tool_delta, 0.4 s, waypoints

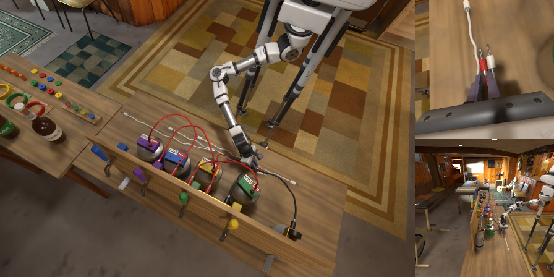R 317 1064 403, 51 82 -27, -45 -1 -89, 13. Base. Camera 1085, 5 88 47, 100 -5 0

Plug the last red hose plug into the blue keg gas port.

R496500505500500500514 B500500500
